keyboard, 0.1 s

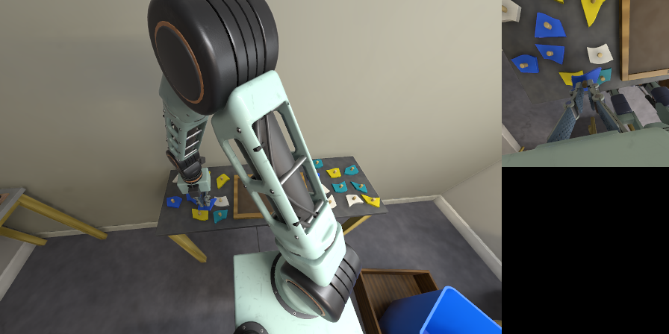R -189 628 320, -1 100 0, 99 1 15, 11. Base. Camera 741, 0 78 62, 100 0 0

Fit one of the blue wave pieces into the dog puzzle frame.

> d22 w2 q1 x5
